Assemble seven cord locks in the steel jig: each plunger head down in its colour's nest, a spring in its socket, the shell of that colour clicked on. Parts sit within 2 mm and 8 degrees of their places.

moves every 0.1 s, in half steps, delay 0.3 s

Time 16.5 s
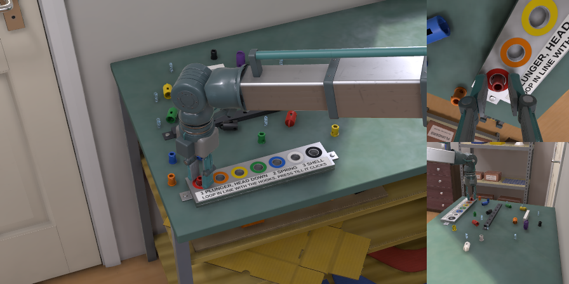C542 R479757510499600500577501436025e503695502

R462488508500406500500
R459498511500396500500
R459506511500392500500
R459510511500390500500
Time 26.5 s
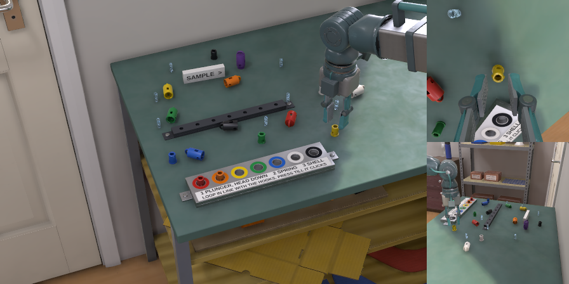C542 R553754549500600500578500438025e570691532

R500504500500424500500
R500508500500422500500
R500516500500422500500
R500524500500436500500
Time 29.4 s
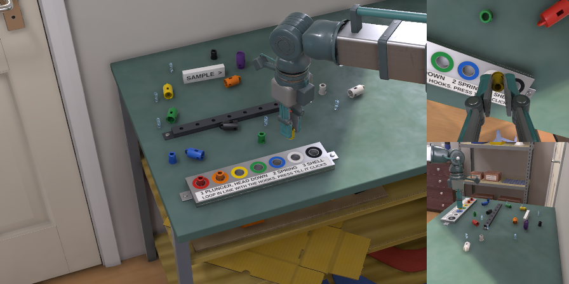C542 R524746531500600501569499573014e547685520

R423532453498452501500
R455520472500472500500
hold
R493504495500496500500
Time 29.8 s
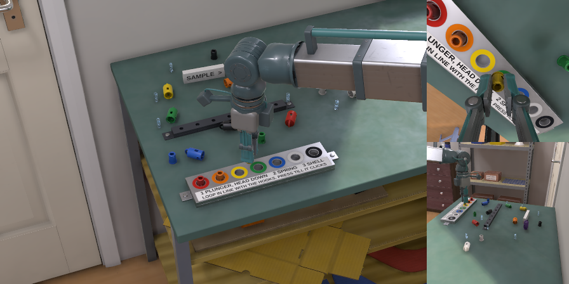C542 R503751519500600500531500595014e527689510

hold
hold
hold
R501504502
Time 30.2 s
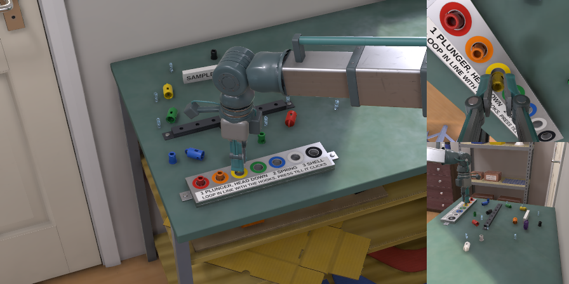C542 R499753517500600500522500597014e522691507

R501508502
R501514502
R501516502
R500518500
R500516500
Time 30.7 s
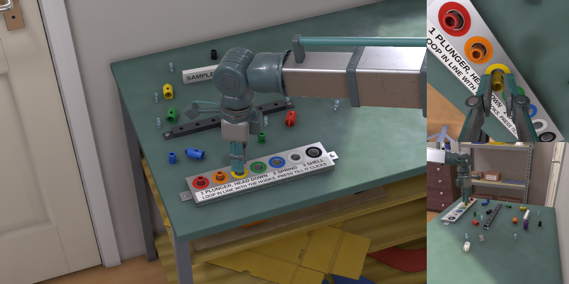C542 R499754517500600500523500597014e522692507

hold
hold
hold
hold
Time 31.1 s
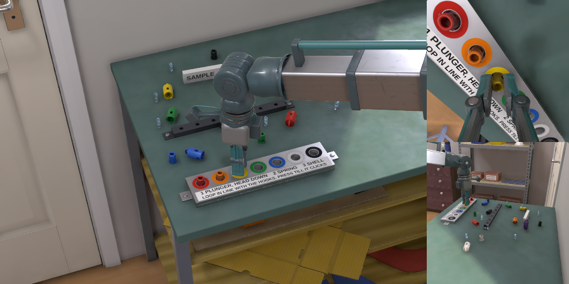C542 R499757517500600500523500597014e522694508

R500500500500500500511
hold
hold
hold
R500496500
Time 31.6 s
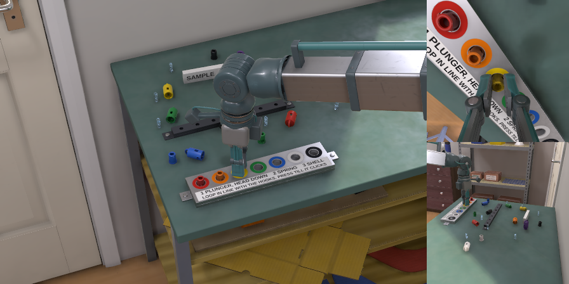C542 R499757517500600500523500597017e522695508

R500490500
R502478506500498500500
R507466515500494500500
R519464541500482500500
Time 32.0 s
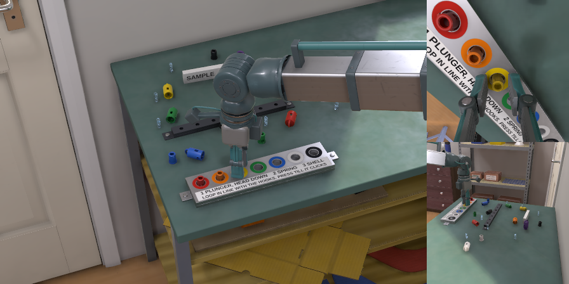C542 R499757517500600500523500597025e522694508

R536474579500464500500
R551492612500450500500
R559506631500440500500
R554514619500446500500
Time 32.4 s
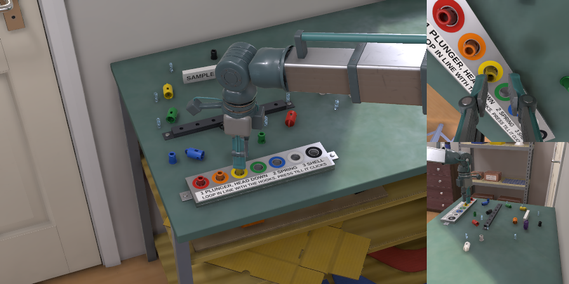C542 R501752520500600500517500599025e523691509

R540516587502460499500
R524512550502476499500
hold
R505502509
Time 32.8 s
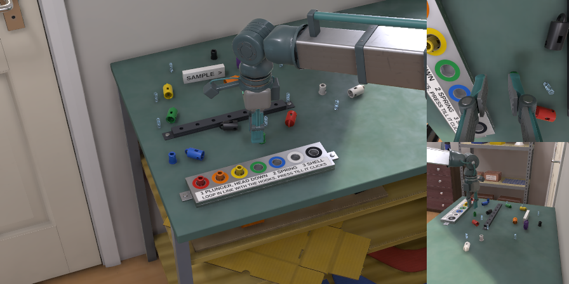C542 R510752540500600499487501599025e530690526

hold
hold
hold
R500512500
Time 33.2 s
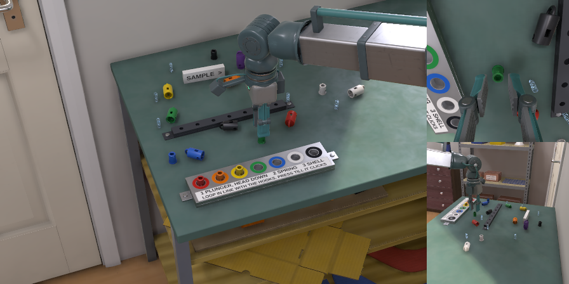C542 R512753544500600500479500598025e532692531

R502524499
R502532499
R500528500
R500518500
R500510500
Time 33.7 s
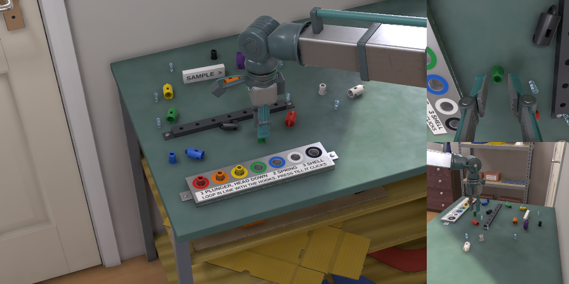C542 R512755544500600500480500598025e532693531

hold
hold
hold
R500500500500500500485
